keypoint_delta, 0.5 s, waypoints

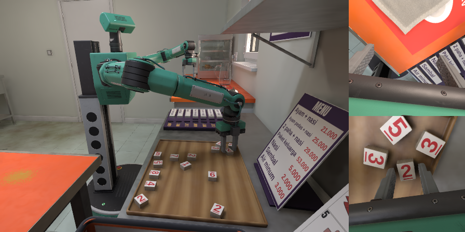R 224 394 732, 0 100 0, 96 0 27, 40. L 109 170 1490, 0 100 0, 58 0 -81, 110. Base. Camera 424, -1 32 95, 100 2 0

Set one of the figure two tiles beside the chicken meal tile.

R500503501540500509463499488 L500500500 B500500500
